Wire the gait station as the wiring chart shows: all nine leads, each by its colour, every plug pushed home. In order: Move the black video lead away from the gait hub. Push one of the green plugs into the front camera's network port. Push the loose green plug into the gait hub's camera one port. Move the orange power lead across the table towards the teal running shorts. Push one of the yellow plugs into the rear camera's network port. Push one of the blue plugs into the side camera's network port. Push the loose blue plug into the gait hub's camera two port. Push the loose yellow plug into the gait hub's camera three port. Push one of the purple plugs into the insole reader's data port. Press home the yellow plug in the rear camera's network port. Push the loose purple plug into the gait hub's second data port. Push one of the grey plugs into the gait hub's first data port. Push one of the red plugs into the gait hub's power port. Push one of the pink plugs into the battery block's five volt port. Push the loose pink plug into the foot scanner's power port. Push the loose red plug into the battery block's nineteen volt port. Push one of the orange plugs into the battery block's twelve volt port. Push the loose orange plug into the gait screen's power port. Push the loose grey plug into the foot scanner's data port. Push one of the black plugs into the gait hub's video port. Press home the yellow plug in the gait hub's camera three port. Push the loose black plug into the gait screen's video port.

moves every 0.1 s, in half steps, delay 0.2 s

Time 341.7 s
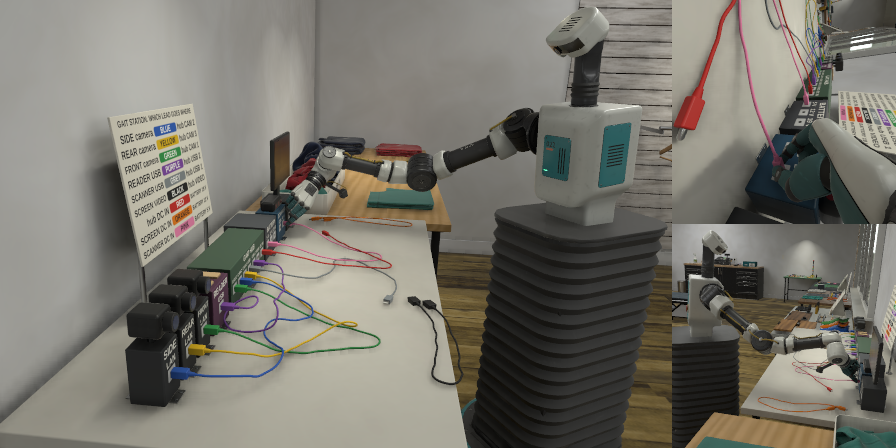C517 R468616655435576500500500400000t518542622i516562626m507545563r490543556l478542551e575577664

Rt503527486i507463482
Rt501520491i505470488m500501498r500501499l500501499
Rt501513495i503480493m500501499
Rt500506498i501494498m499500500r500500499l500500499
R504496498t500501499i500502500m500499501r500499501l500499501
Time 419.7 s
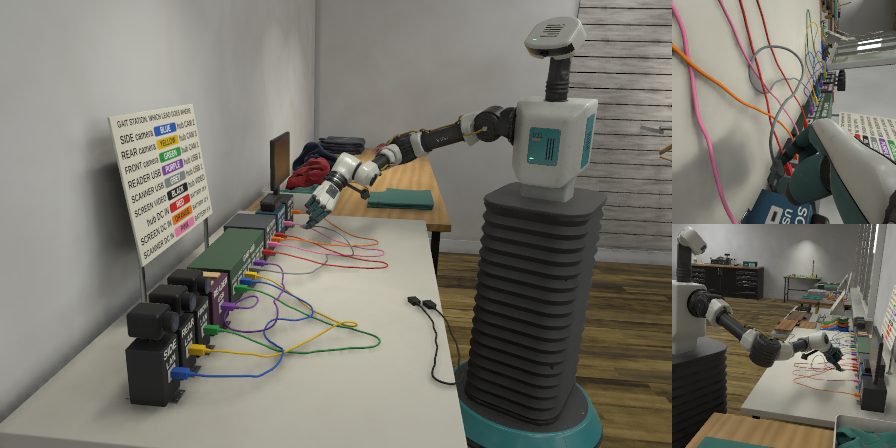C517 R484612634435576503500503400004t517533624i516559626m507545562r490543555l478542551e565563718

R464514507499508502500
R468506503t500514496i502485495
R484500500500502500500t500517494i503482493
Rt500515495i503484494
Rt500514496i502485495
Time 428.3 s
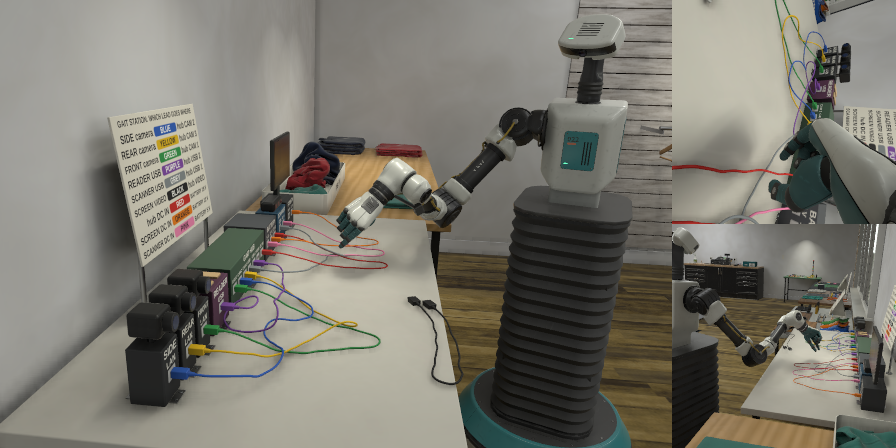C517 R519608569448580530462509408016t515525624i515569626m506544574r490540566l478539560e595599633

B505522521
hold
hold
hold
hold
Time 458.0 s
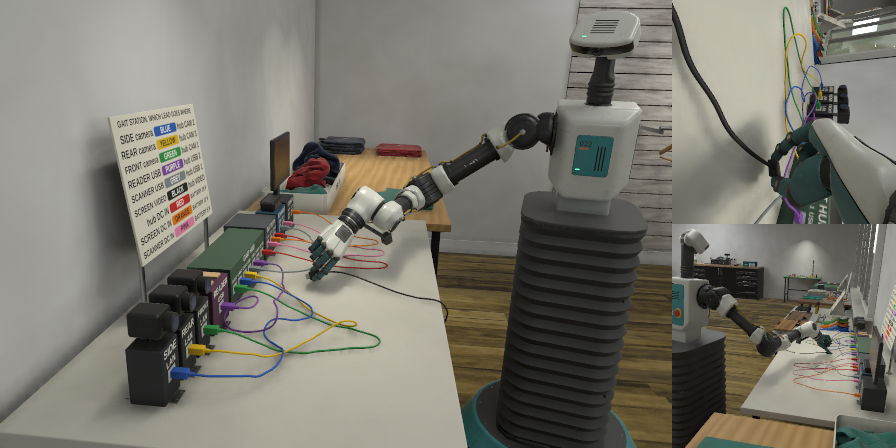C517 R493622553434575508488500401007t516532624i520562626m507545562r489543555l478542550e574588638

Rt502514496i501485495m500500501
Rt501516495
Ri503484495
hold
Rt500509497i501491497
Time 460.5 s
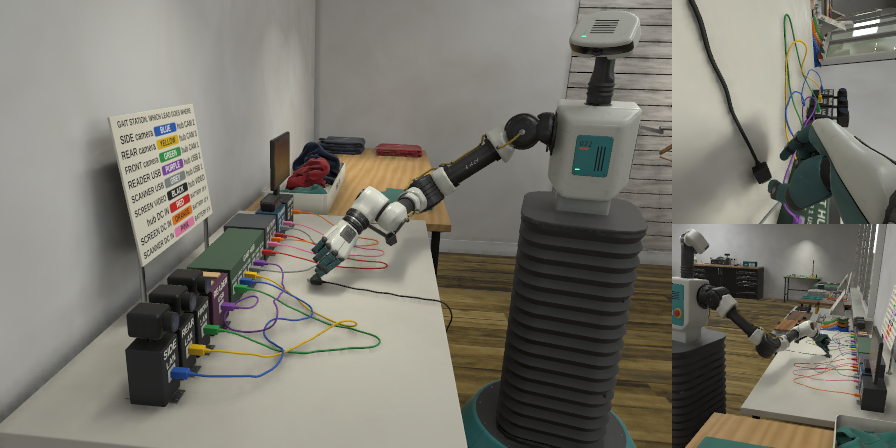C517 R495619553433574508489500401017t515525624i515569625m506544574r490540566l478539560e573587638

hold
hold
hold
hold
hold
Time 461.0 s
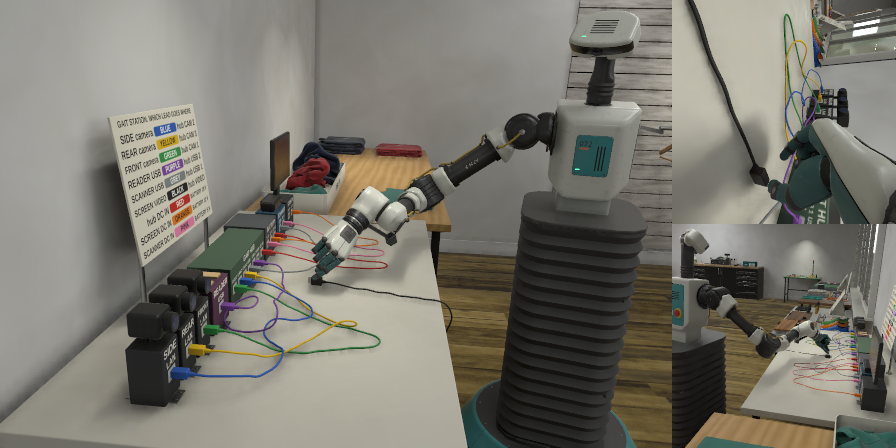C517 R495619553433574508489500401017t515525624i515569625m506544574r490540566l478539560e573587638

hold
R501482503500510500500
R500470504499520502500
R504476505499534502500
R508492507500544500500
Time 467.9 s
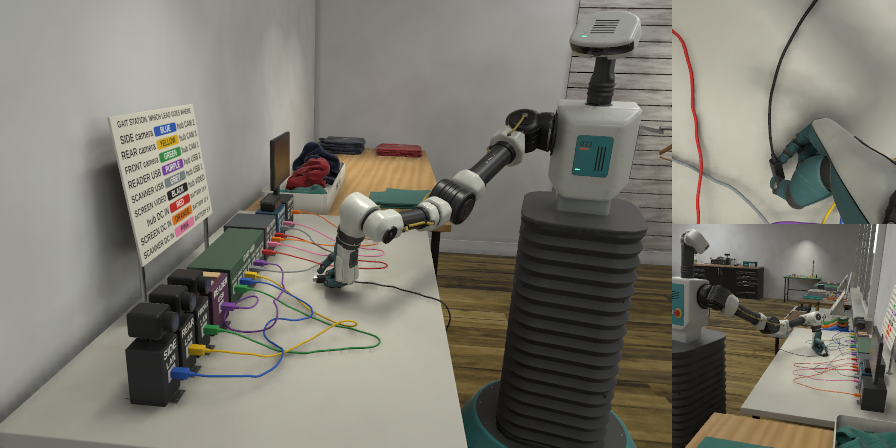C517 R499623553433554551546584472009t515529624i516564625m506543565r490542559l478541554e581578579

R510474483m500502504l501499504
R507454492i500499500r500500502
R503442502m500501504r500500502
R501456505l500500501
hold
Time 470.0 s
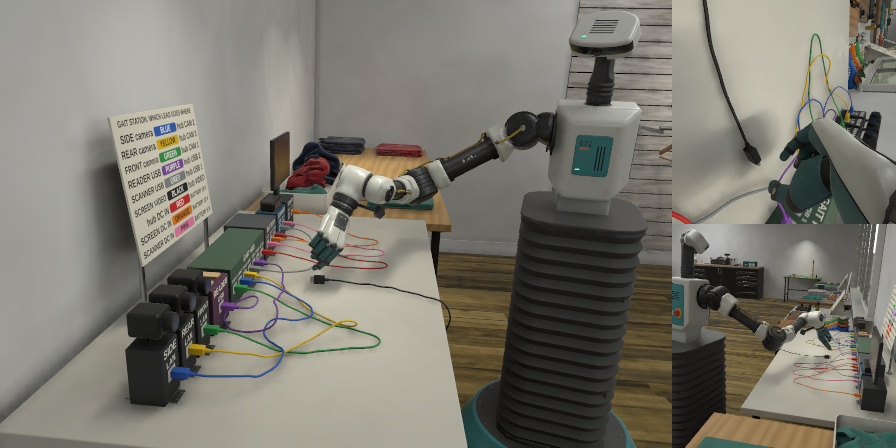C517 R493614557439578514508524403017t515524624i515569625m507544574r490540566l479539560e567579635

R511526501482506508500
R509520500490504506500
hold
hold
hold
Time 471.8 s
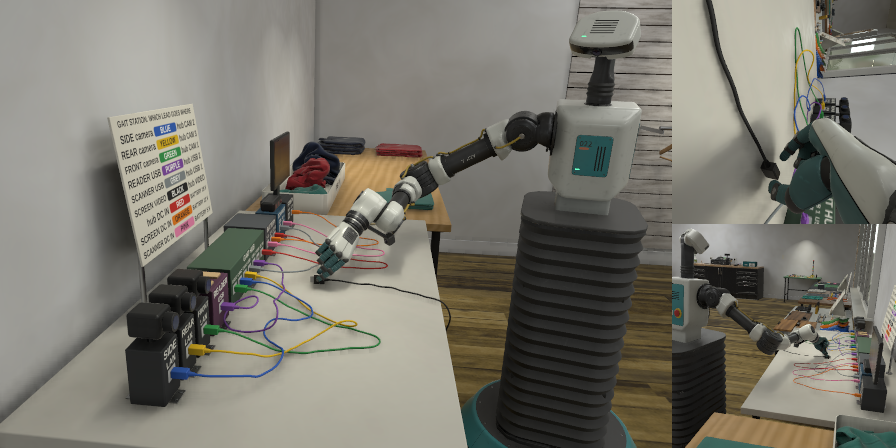C517 R497623558433574501498500400017t515524624i515569625m507544574r490540566l479539560e571580648

hold
hold
hold
Rt500504500i500496500
hold
R502498501i500496500
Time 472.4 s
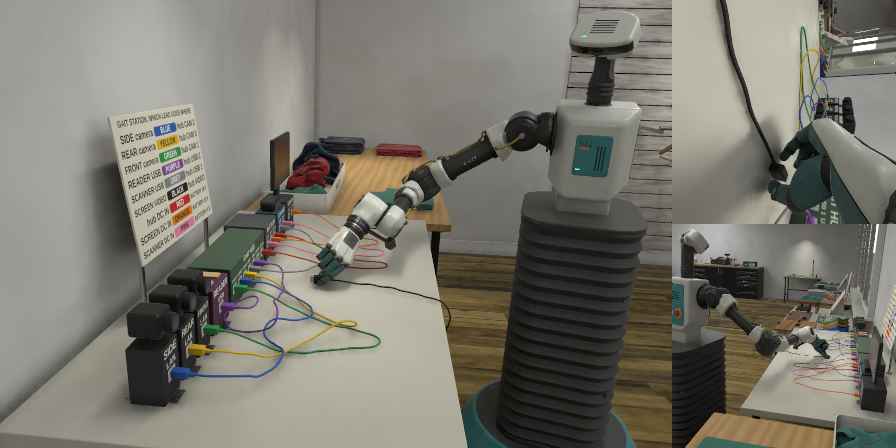C517 R497625558433574502497501400016t515525624i515568625m507544574r490540566l479539560e572582648

Rt500503500i500495500
Rt500503500
R504496500i500495500
Rt500503500i501495500
Rt500503500i501495500
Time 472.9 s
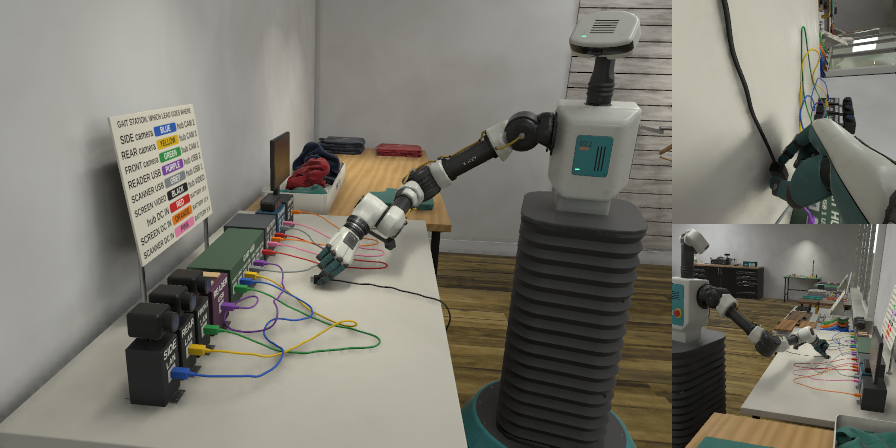C517 R497626558433574502497501400008t515530624i515562625m507544574r490540566l479539560e572582647

Rt500503500i501495500
Rt500503500i500495500
Rt501504499i501494498
Rt502517494i503483492m500500498r500500497l500500498
Rt503528488i505473486m500500497l501500497
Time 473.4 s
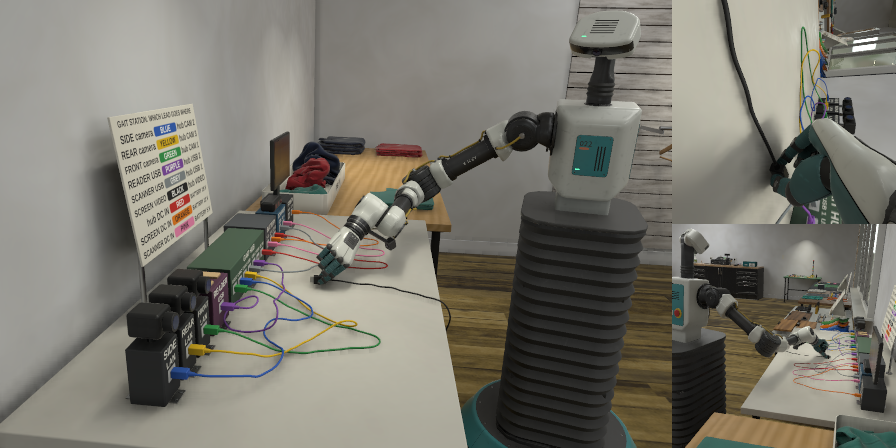C517 R497625558433574502498500400003t515532624i516557626m507544574r490540566l479539560e572582648

Rt504531486i506472484r500500497
R501486498501498498500i506471484m500500497r500500497l501501497
R502470497505494496500m500500497r500500497
R500462496515490495500m500500497l500500498
R499468497527488493500m500500497r500500497l500500498
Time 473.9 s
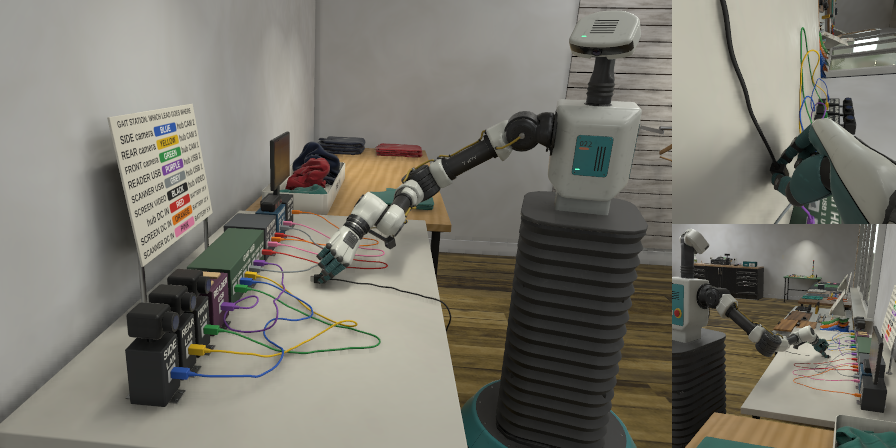C517 R497623557434575502499502400000t515535623i516555625m507544570r490540561l479540556e571580648

R500476496536484489500
R501478494542478487500m500500497r500501497l500501498
R501478494546472485500
R501478494548468484500m500500497l500501498
R502480492552466486500m500500497r499501498
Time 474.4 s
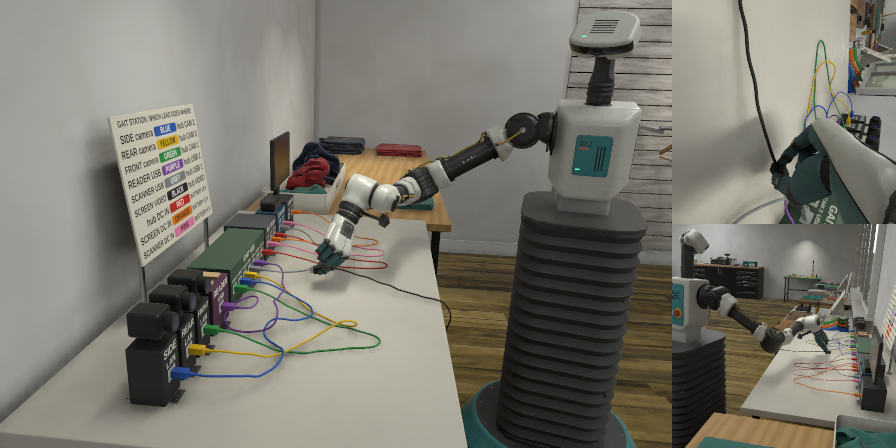C517 R496618557439578514515529405000t515535623i516555625m507544566r490541558l479540553e569581637

R501482489554464490500
R502490488556464495500
R503504490556462499500
R506516494555462504500
R506520497554460510500
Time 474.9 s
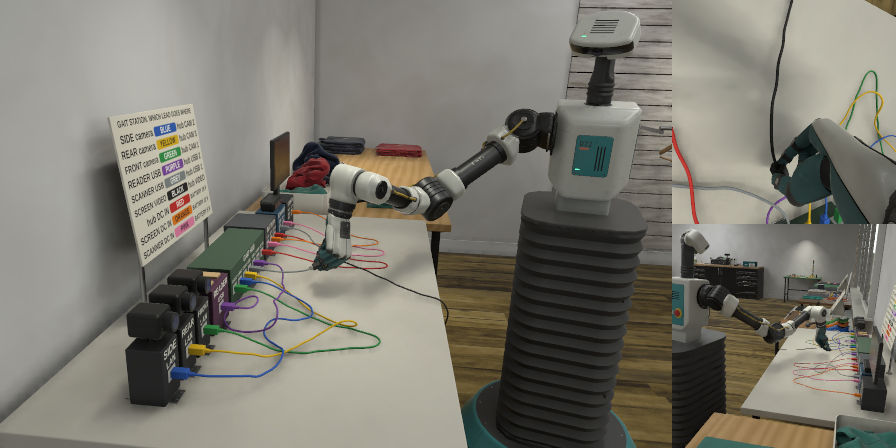C517 R496616554438571532547567443000t515535623i516555625m507544563r490542556l478541551e573582597

R506524497546466512500
R504530498531476511500
R503526499516488509500
R502512501
hold
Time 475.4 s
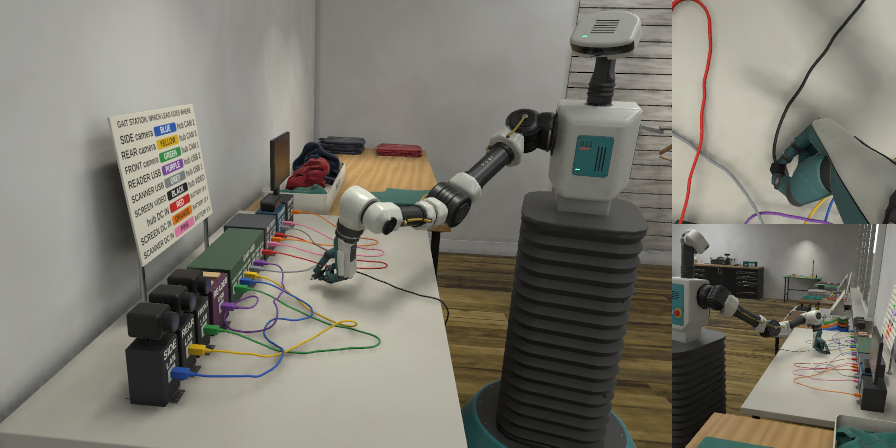C517 R496622553425555536552583480000t515535623i516555625m507544563r490542556l478541551e580582585

hold
hold
Rt503521492i504479490m500501500r500501500l500501500
Rt501506498i501494498m500501500l500501500
R504496500t500499500i500501500m500499500r500499500l500499500
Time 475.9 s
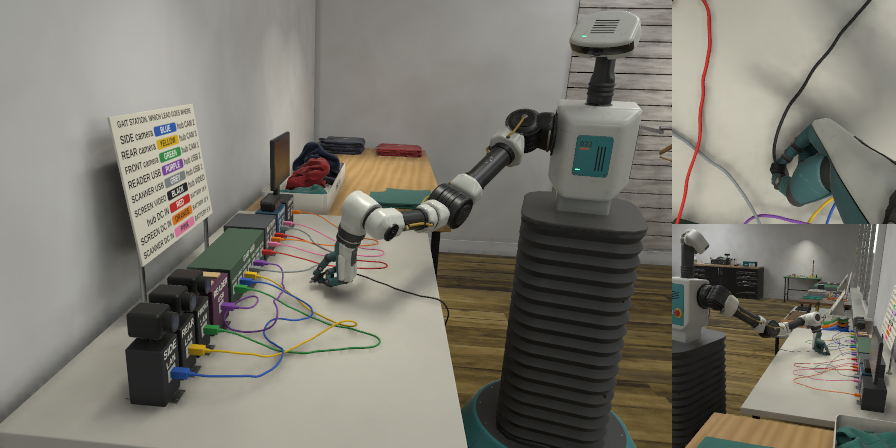C517 R496623553424554536550584481000t515535623i516555625m507544563r490542556l478541551e581583584

Rt500497500i499503500m500499500r500499500l500499500
R505496499t500495500i499506500m500499501
R506494494t500495500i499507499m500500504r500498503l500500503
R509494489i499506500r500499506l501499503
R511492485t500499501m499499507l501499506
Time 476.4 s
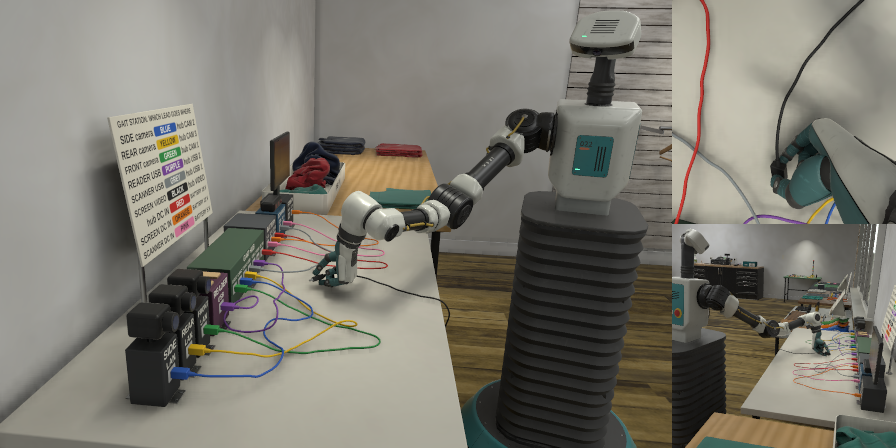C517 R496623552424554536550584481006t515531624i516560625m507544564r490541556l478541551e581583584

R513484485t500501501i500501501r500500503
R512472486m499501504r500500502l501499504
R508454493i500499500m500501503r500500502
R503444502m500500502r500500502l500500502
R500456504m500500502r500500502l500500501
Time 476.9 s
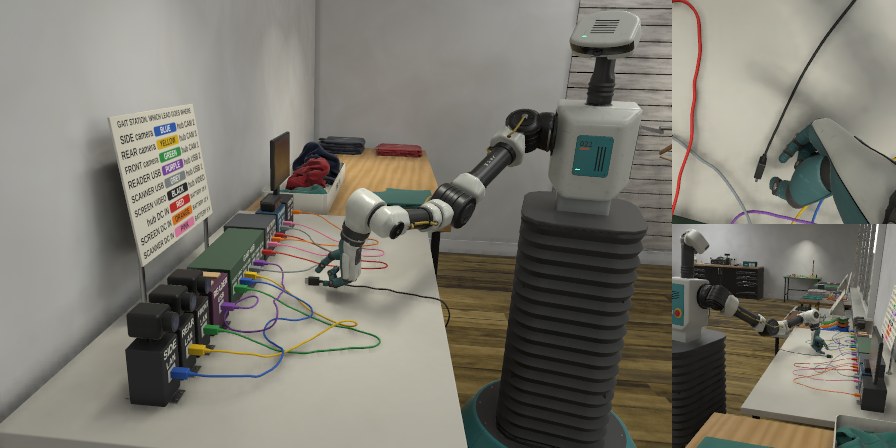C517 R498619549424554536550584481010t515529625i515565626m506544571r490540563l479539558e582582581

Rm500500502r500500502
hold
hold
R504496500
hold
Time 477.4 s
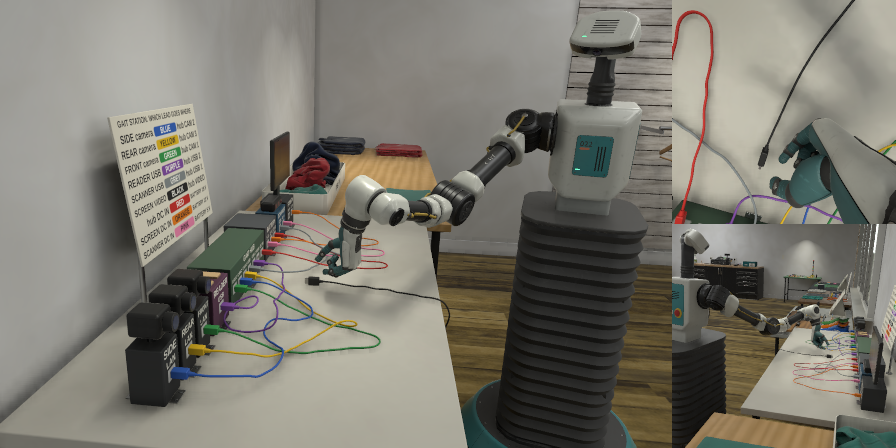C517 R498613549424554536550584481010t515529625i515564625m506543574r490540566l479539559e581580581

R506496501
hold
hold
hold
R491492511491508495500t500495500i500504500
R479488520480518491500
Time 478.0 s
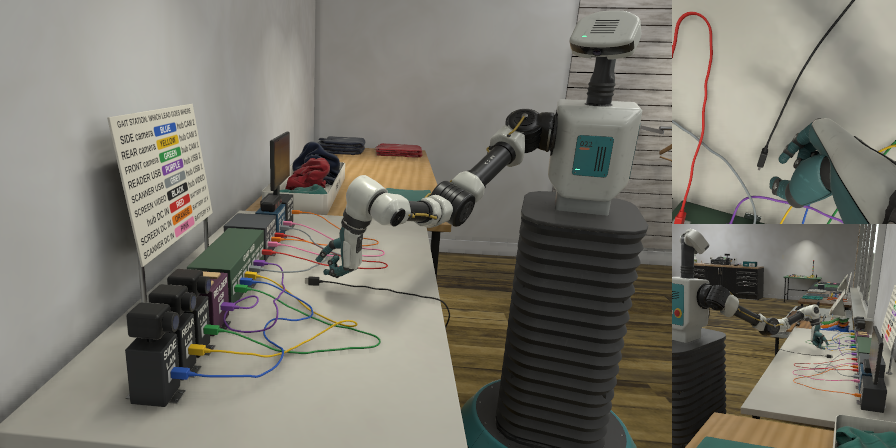C517 R499613549424554536550584481010t515529625i515564625m506543574r490540566l479539559e581580581

R477486524466528492500t500496500
R486490517455538495500
R489492515451542497500
R490494513450542499500
R490496513448542503500
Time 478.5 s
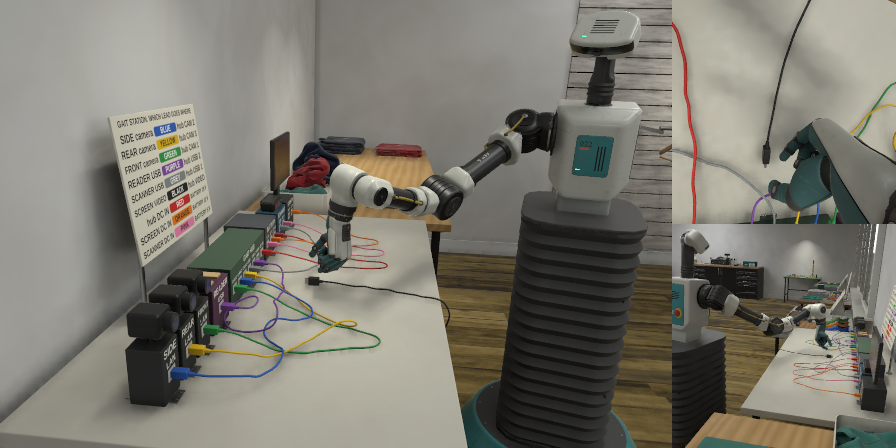C517 R494612552436568536547572448016t515525625i515568625m506544574r490540566l479539559e575578588

R489496515448542507500
R492500514449542512500
R495502513452538516500
R499506511452534519500
R500508509454530520500
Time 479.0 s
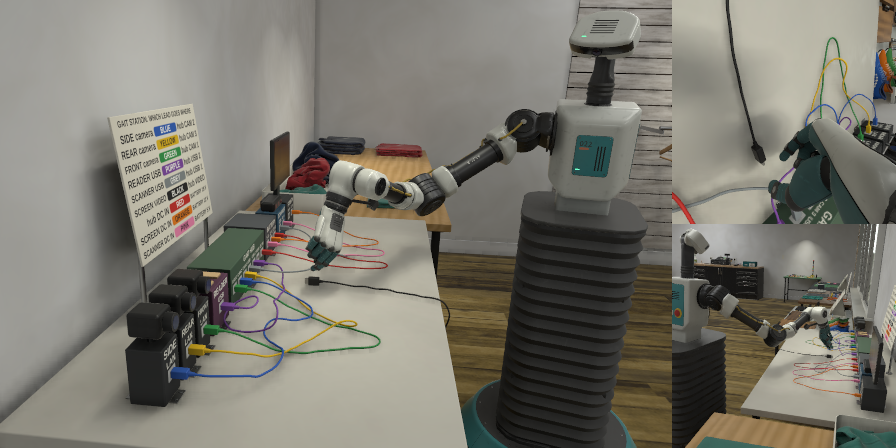C517 R491613556443578524512536408016t515525625i515568625m506544574r490540566l479539559e569583620

R503510506458526517500
R504512505463522516500
R508518502474516513500
R509524500485510510500
R507516499
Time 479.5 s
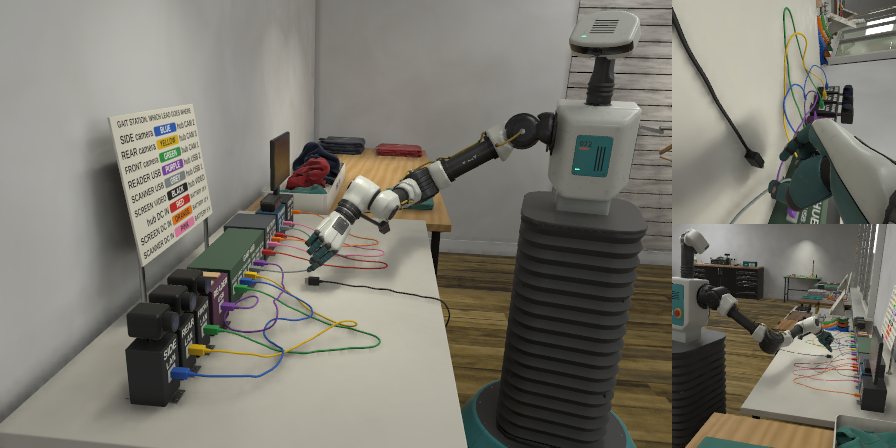C517 R491617556435576510487503401016t515525625i515568625m506544574r490540566l479539559e570583640

R504506500499502502500
hold
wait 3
R501496503
R499496502
hold
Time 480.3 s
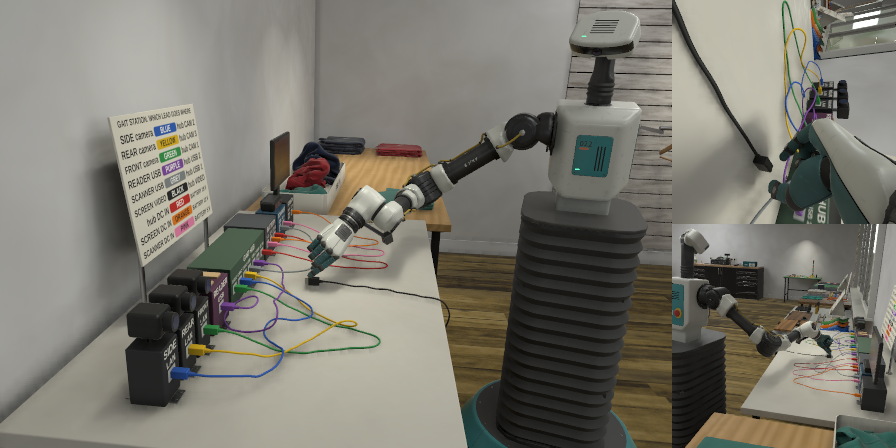C517 R492619556434574510485500401016t515525625i515568625m506544574r490540566l479539559e572585641

hold
hold
R508502498500494500500
R514510496500490500500
R514516496499488502500
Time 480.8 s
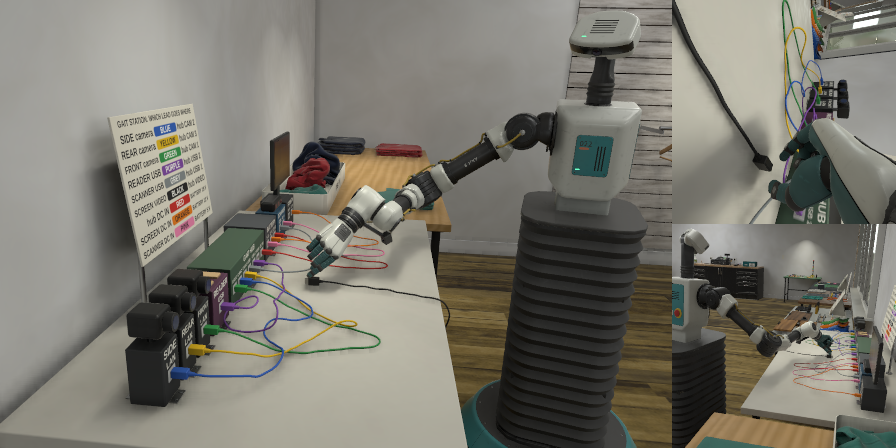C517 R491619556434574510485500401016t515525625i515568625m506544574r490540566l479539559e572585640

R511518497500490500500
R508516498
R505512499
R504506500
hold
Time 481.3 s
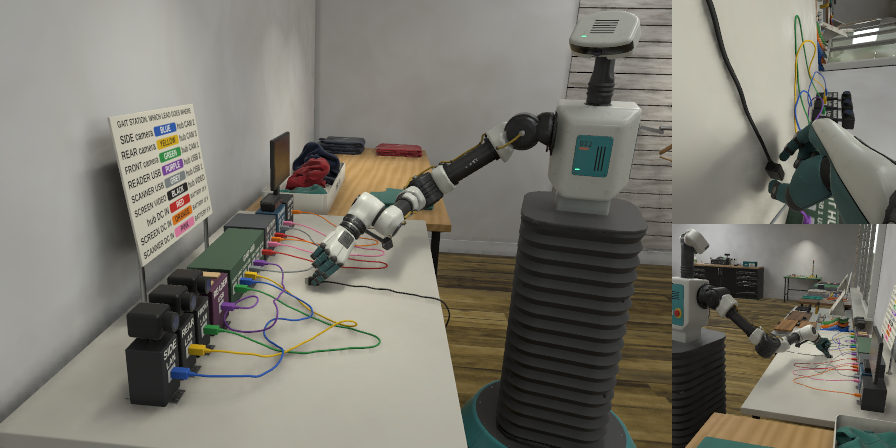C517 R494624555433574505493500400016t515525625i515568625m506544574r490540566l479539559e573586641

hold
R501492507
R499488511
R498488515
R502490517
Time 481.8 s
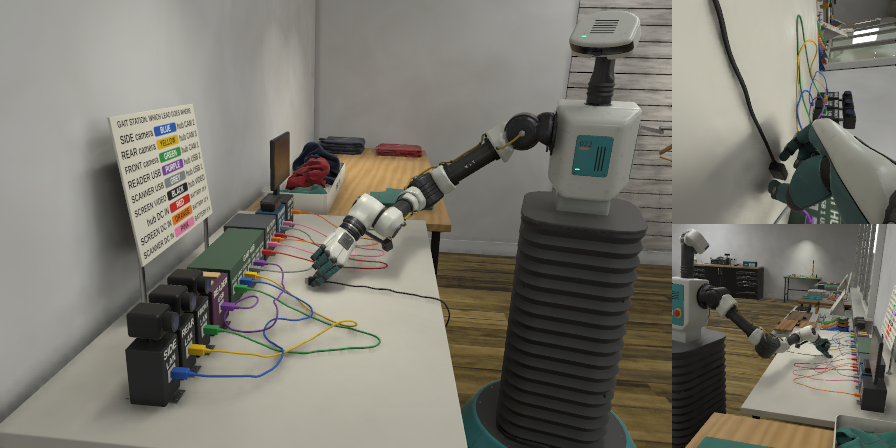C517 R493624556433574505493500400016t515525625i515568625m506544574r490540566l479539559e573586642

R503490518
R503492518
R503494518
R503494518
R504492516
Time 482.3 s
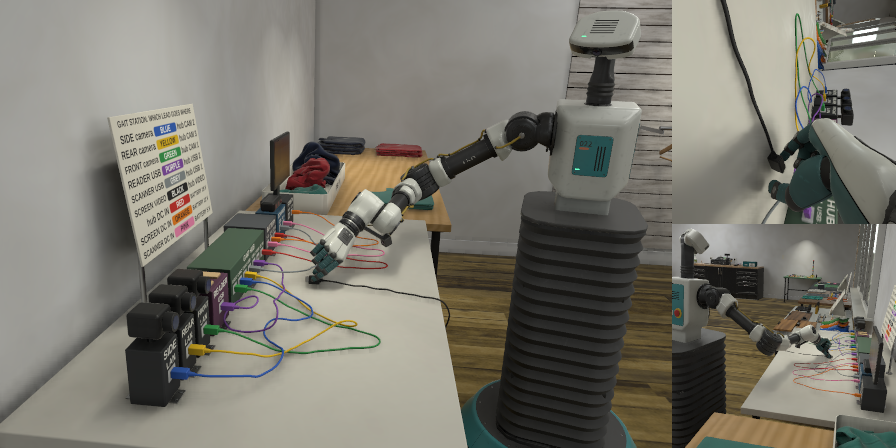C517 R493623560433574505493500400016t515525625i515568625m506544574r490540566l479539559e571581647

R503488511
R499480493
R495474476
R498480480
hold
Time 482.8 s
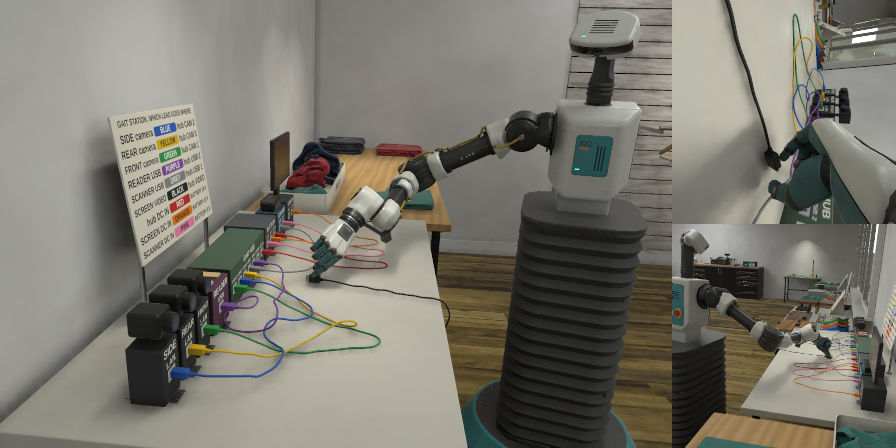C517 R493620560433574505493500400016t515525625i515568625m506544574r490540566l479539559e569576649

R502494501
hold
hold
Rt500498500i499503500
Rt500490502i499513502
Rt500477501i499526501
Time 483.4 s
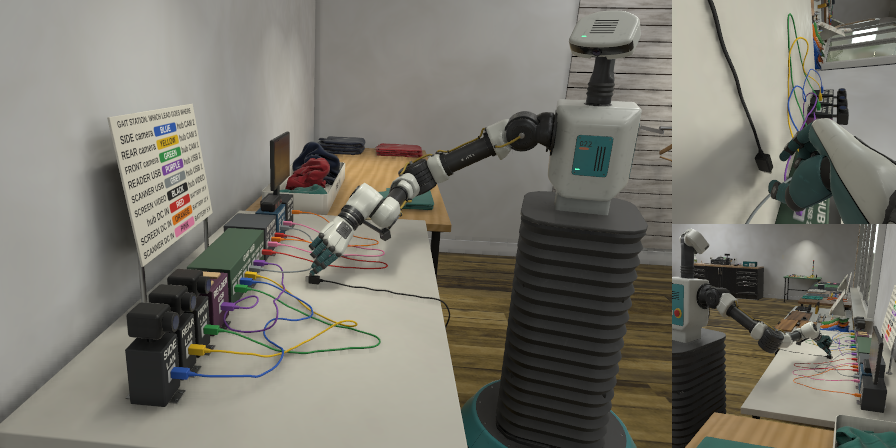C517 R492619559434575505493500400016t515525625i515568625m506544574r490540566l479539559e569577648

Rt500469499i500531499
Rt501472497i501524496
Ri501513497
hold
hold
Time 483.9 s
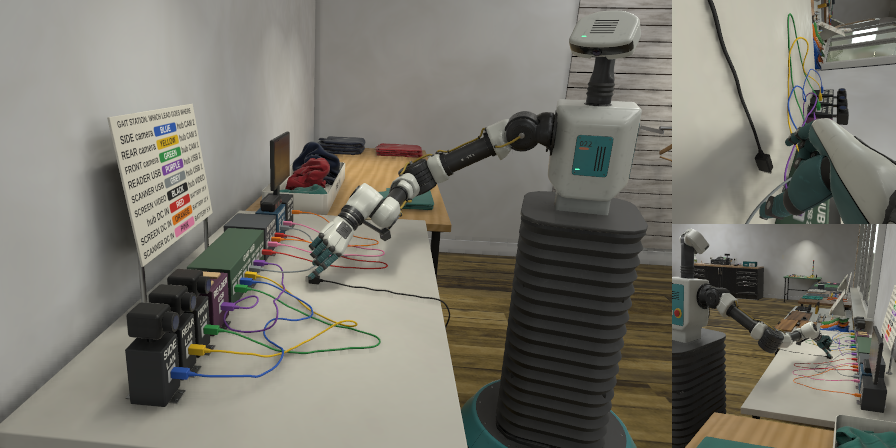C517 R492619559433575505493500400062t515495625i515600625m506544574r490540566l479539559e569577648

R504494500t500502500i500499500
R508476498498502499500t500515501i500489502
R516458496499504495500t500516500
R540452486499508486500t500515496i500485496
R565458475498512476500t500511489i500488492
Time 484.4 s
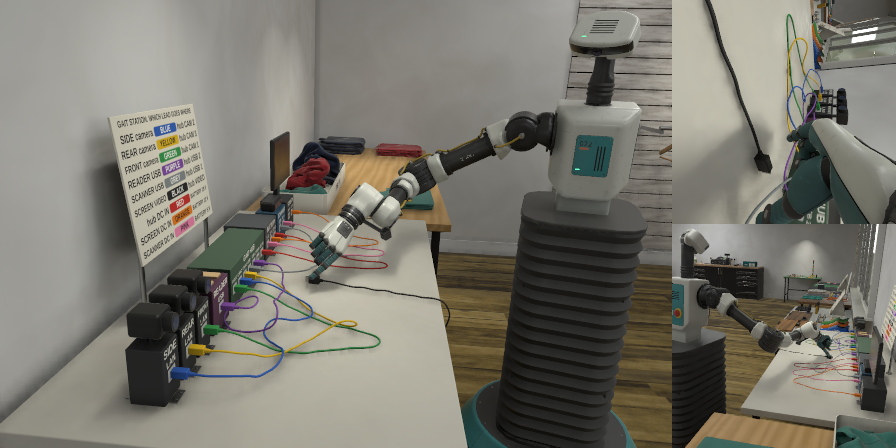C517 R493616559434575505492500400060t515496624i515599625m506544574r490540566l479539559e567573649

R582468469495514469500t500512484i500487485
R585476468493514468500t501510487i501489486
R581480470493510475500t501513492i501490490
R569486475494504483500t501510497i502490496
R540490486496502491500t501513499i501490499
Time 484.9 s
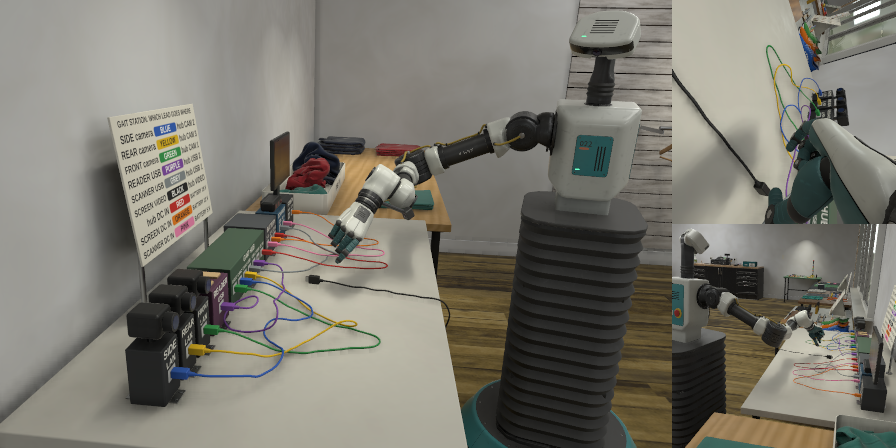C517 R510609553452587508482499402032t516515610i515579612m506544574r490540566l479539559e566570648

R515494495t501508499i502489500
Ri500495500
Rt500502500i500496500
Rt499495500i500498499
Rt500501498i502492497m500500498r500501498l500500498
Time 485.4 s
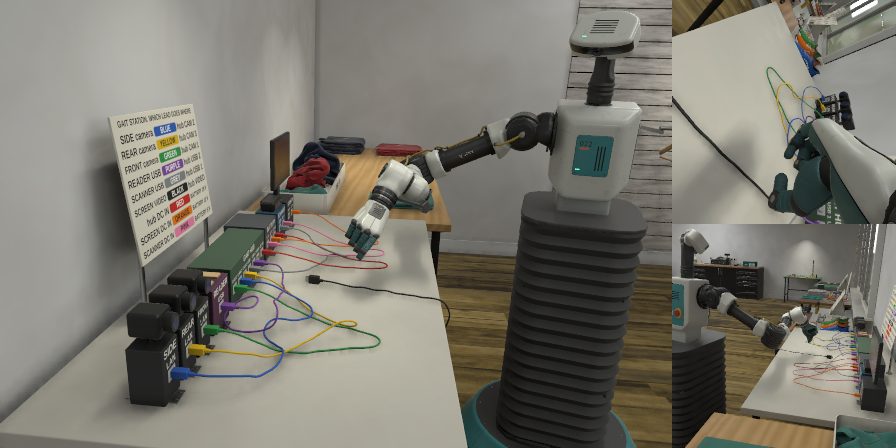C517 R519608549459591506480498402009t518530606i518565608m506544574r490540566l479539559e566573647

Rt500501500i500499500m500500501r500501500l501500500 B500501500
Rt501506498i501495498m500500499r500500499l500500499 B497510501
Rt500502501i499503502m500500501r500500501l500500501 B493524502
Rl500500501 B490535503
Rt500499501r500500501 B490536503
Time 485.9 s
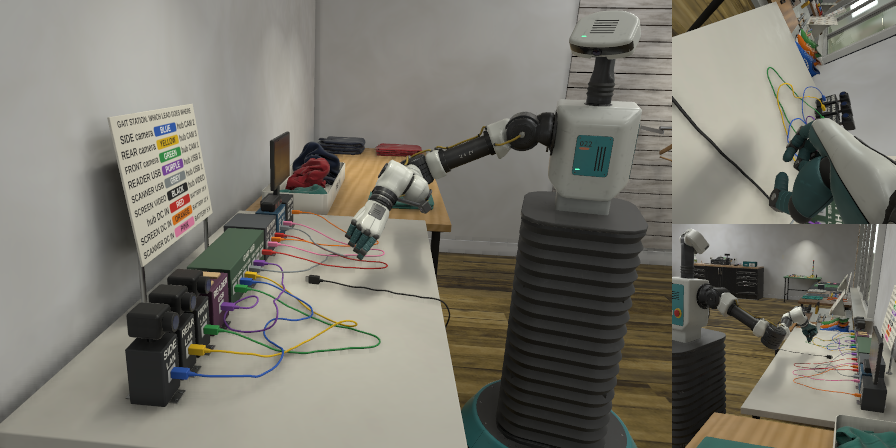C517 R520608549459591506480498402006t517531606i518561607m506543574r490540565l479539559e568573646

R506494501 B493529502
B497514501
hold
hold
hold
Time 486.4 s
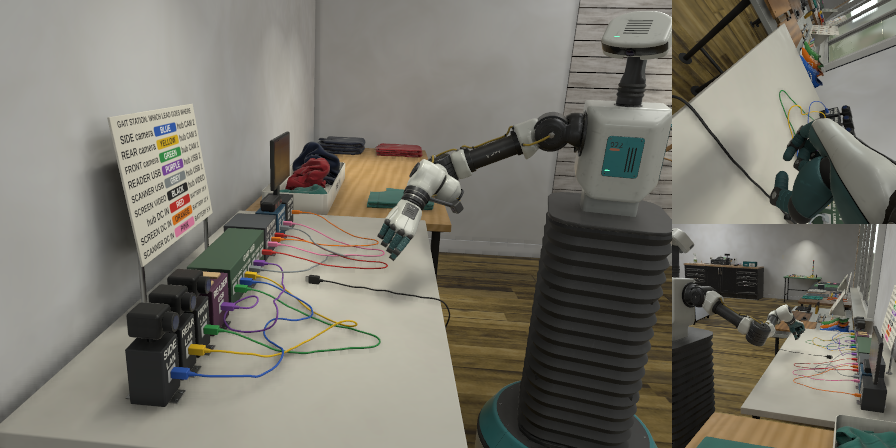C517 R538606546458591506481497402006t517531606i518562608m506544574r490540566l479539560e583572644

hold
hold
hold
hold
hold
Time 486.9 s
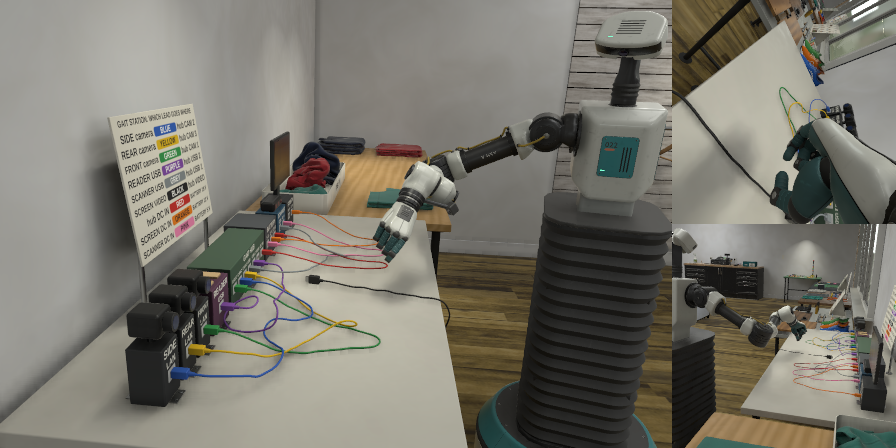C517 R536608546459591506481498402007t517531606i518562608m506544574r490540566l479539560e582573644

hold
hold
R536500489496502491500
R569504475494506478500
R589508465492512466500
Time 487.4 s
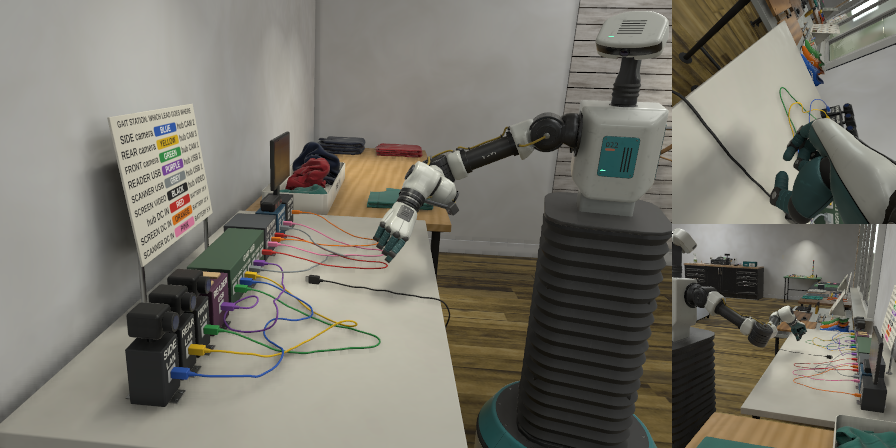C517 R536608546459591506481498402007t517531606i518562608m506544574r490540566l479539560e582572644

R590512464490516457500
R583520467493516457500
R567526476493514464500
R543532485495510476500
R519534495499504490500
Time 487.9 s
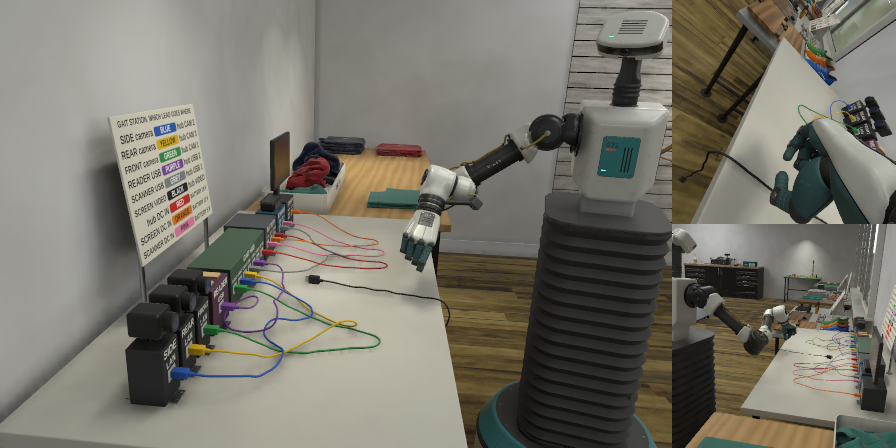C517 R559613538492600502469499405007t518531606i518563608m506544574r490540566l479539560e591590634

R505522499
R503506499500500500500
hold
hold
R502508501
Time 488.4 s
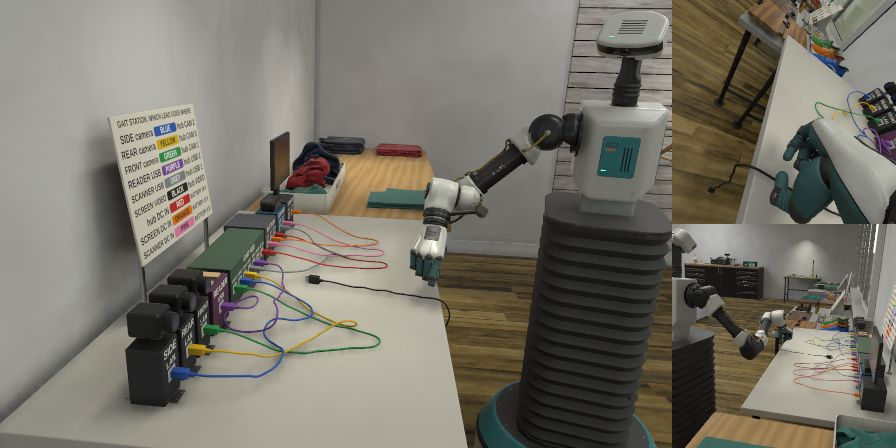C517 R563619536499600500466500406007t518531606i518563608m506544574r490540566l479539560e594594633

R502520501
R503532499
R503536499
R503536499
R502528501
R502518501
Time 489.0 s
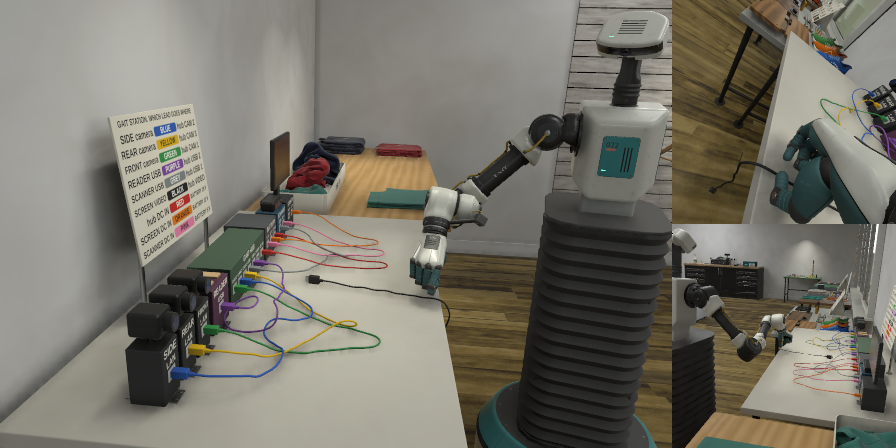C517 R563625536499600500466500406007t518531606i518563608m506544574r490540566l479539560e598597632

R502510501
hold
hold
hold
hold
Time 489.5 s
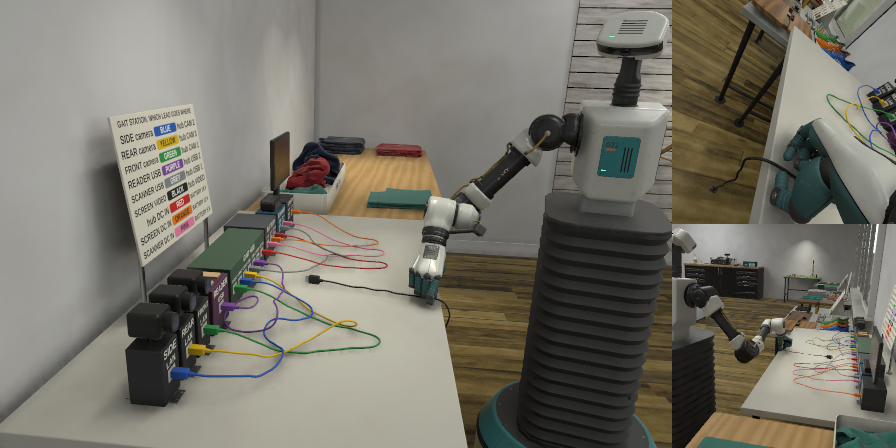C517 R563631536499600500466500406006t518531606i518562607m506544574r490540566l479539560e600600632

R502500501
hold
hold
R503502502
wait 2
R502500501501500498500t500505500i500496501
hold
Ri500496500
R503502502i501495500
hold
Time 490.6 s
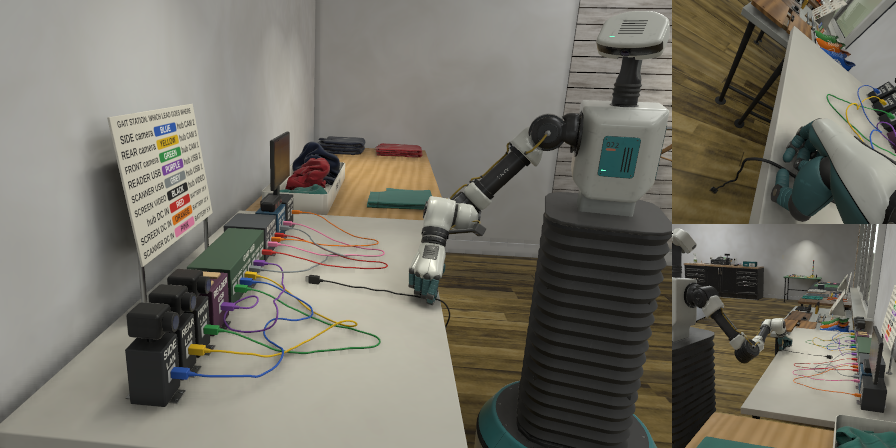C517 R563630536500600500466500406001t518535606i518560608m506543574r490540566l479539560e600599632

Rt500496500i500496501
Ri500496501
Ri500496501
Ri500496500
Ri501496500
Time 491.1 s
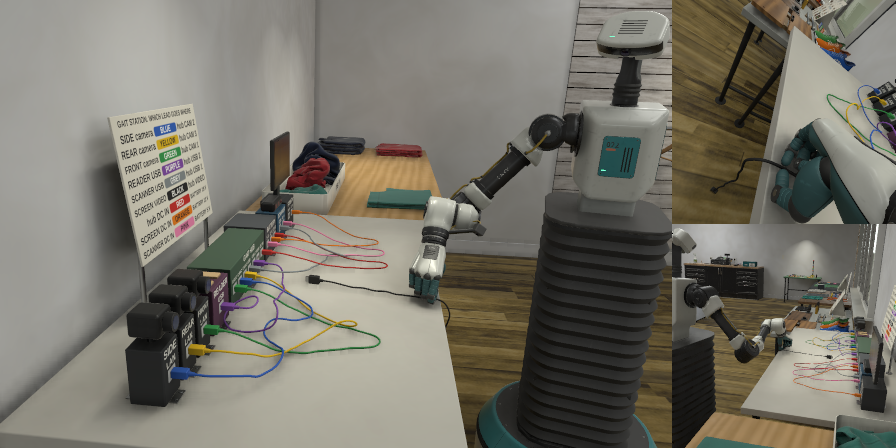C517 R563631536500600500466500406001t518533606i519554607m506543574r490540566l479539560e600600632

Ri500496500
R502500501
Rt500502500i500499500
Rt500505499i500498499m500500498r500500498l500500498
R502502501t501508497i501496497m500500497r500500497l501500497
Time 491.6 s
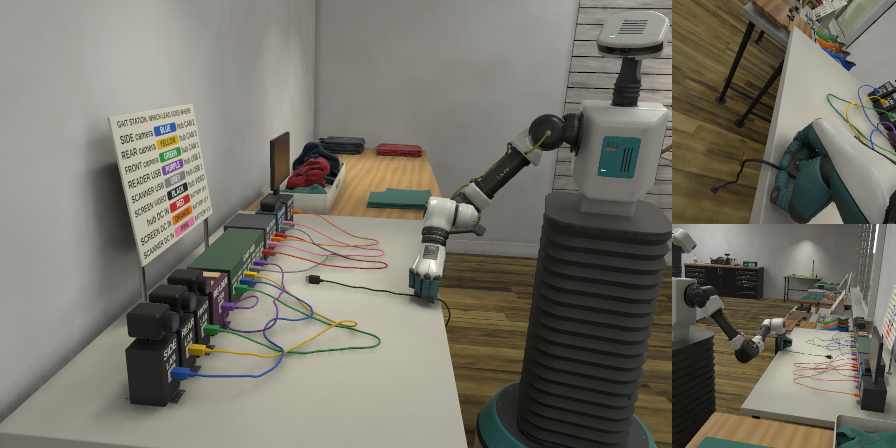C517 R563631536500600500466500406000t518532606i520549607m506543574r490540566l479539560e600600632

Rt500507497i501495497m500500497
Rt500507497m500500497r500500497l501501497
Ri501494497m500500497r500500497
Rm500500497l500500498
Rm500500497r500500497l500500498
Rm500500497l500500498
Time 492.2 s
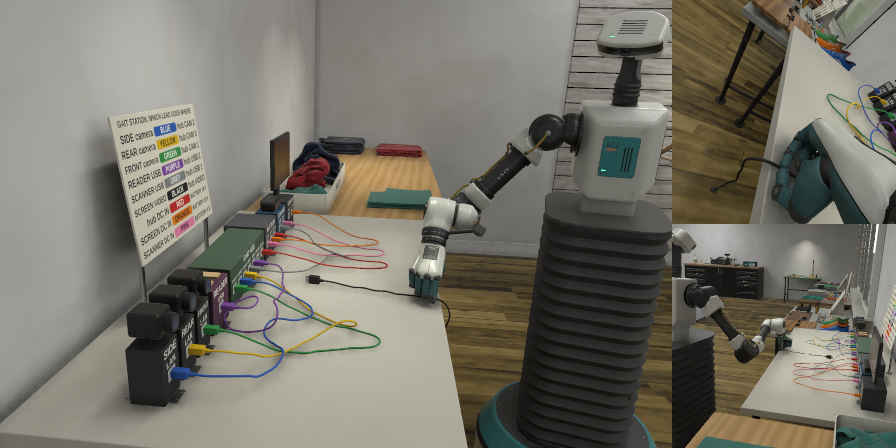C517 R563631536500600500466500406000t518535606i520549606m506544570r490540562l479540556e600600632

Rm500500497r500501497l500501498
Rm500500497l500501498
R503498502m500500497r500501498
R503492502m500501498r500501498
R502486501l500501499
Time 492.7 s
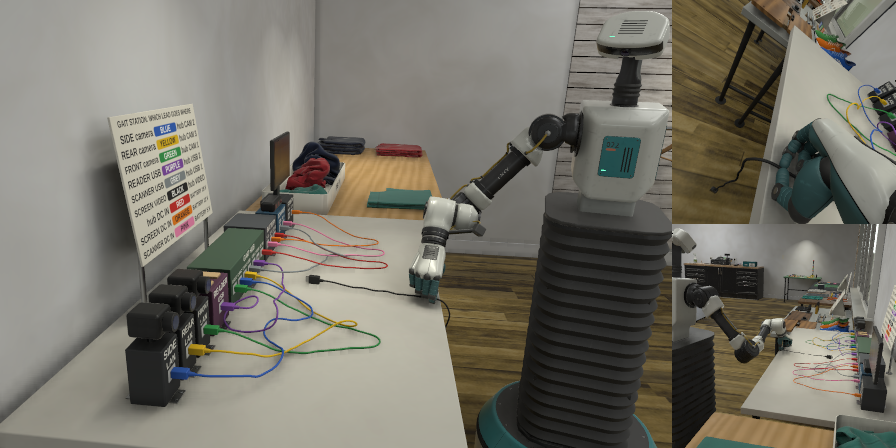C517 R563631536500600500466500406000t518535606i520549607m507544565r490541558l479540553e600600632

R503480499t500507497m500501499r499501499
R503474499r499501499
R503468499r499502499
R502472501
R502484501r500501500
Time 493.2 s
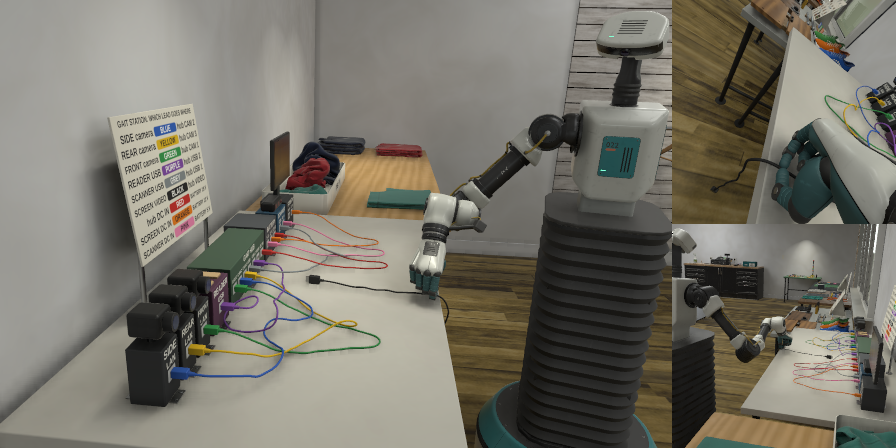C517 R563628536500600500466500406000t518535606i520549607m507545563r490542556l478542551e599598632

hold
hold
R507470499498500503500
R510444499499498506500
R512426500500496512500
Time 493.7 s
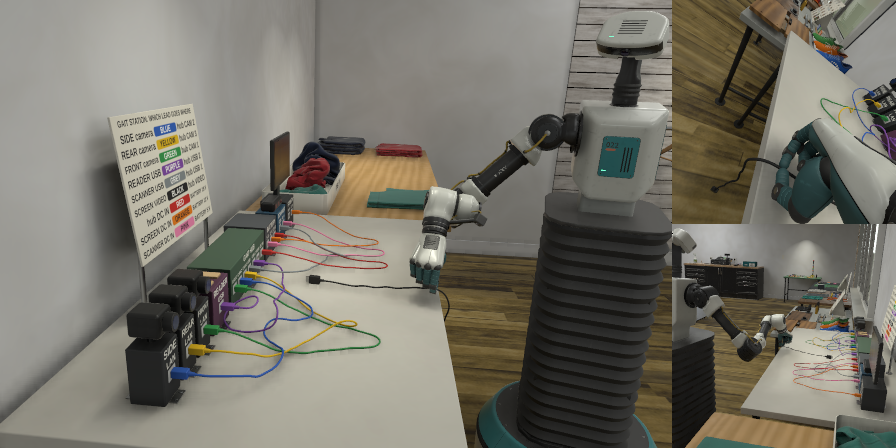C517 R563624536500600500466500406000t518535606i520549607m507545563r490543556l478542551e597596632

R512422500501494514500
R512416500500494516500
R512418500502494517500
R514416499501494519500
R514418499499494518500
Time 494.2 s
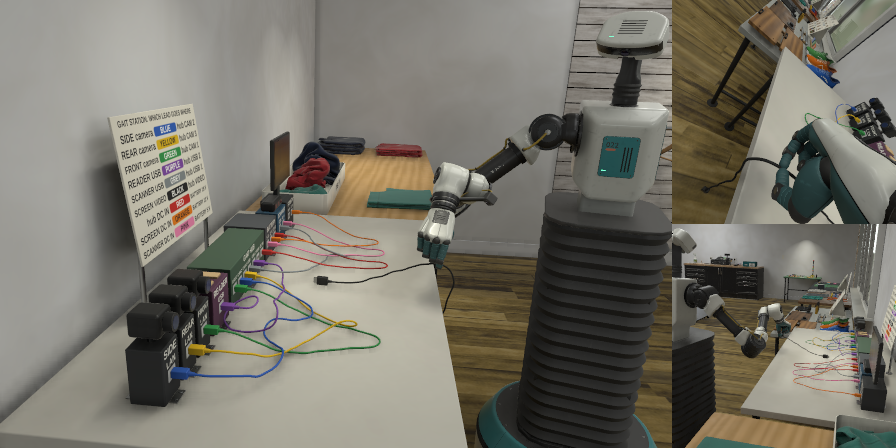C517 R565607536489599500469496405000t518535606i520549607m507545563r490543556l478542551e592591632

R512416500497494517500
R512418500497494517500
R512418500497494517500t500507497
R513418498496494516500
R513418498493494517500
